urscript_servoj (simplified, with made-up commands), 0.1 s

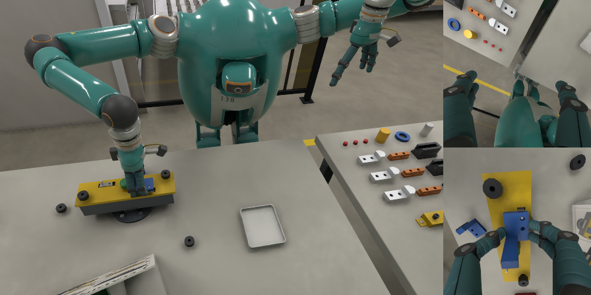R joints 77 86 -64 111 -86 85 -135, 428 -340 955, 1 -1 -100, 100 -2 1, 33, tips 0 -26 144, 12 25 146, -12 25 146. L joints 110 95 -60 128 -55 102 -1, 300 270 1152, 1 0 -100, 42 -91 1, 126, tips 0 75 145, 12 -74 147, -12 -74 147. Torso joints 470. Base. Camera 918 -227 1548, -70 15 -70, 19 98 2
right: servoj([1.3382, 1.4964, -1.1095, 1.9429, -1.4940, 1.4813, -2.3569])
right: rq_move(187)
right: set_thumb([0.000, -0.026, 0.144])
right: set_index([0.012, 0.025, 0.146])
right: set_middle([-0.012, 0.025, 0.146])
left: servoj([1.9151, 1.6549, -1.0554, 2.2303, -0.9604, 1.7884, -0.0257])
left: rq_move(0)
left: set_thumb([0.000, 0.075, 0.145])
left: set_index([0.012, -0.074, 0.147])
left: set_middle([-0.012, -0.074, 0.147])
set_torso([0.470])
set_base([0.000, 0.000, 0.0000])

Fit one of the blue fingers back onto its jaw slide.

right: servoj([1.3326, 1.4950, -1.1118, 1.9446, -1.5005, 1.4745, -2.3551])
right: rq_move(218)
right: set_thumb([0.000, -0.007, 0.139])
right: set_index([0.012, 0.011, 0.142])
right: set_middle([-0.012, 0.011, 0.142])
